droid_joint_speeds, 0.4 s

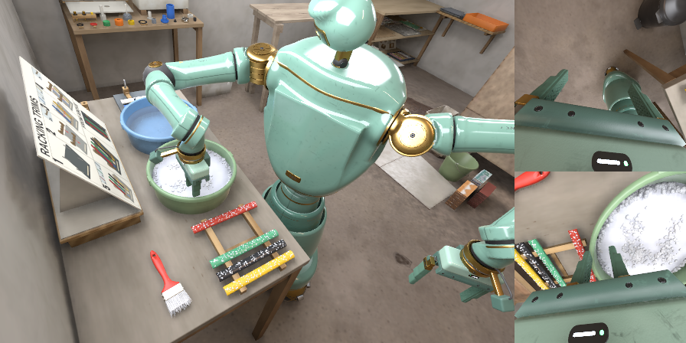R joints 88 42 -78 113 -138 120 50, 459 -169 906, -1 0 -100, -35 -94 0, 32. L joints 41 120 -47 130 124 -76 59, 300 470 936, 1 0 -100, 34 -94 0, 110. Torso joints 256. Base. Camera 823 216 1520, -63 -33 -70, -59 79 15

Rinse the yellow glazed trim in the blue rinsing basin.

[0.09, -0.75, -0.09, -0.62, -0.07, 0.01, 0.13, 0.71, 0.00, 0.00, 0.00, 0.00, 0.00, 0.00, 0.00, 0.00, 0.000, 0.000, 0.000, 0.000]
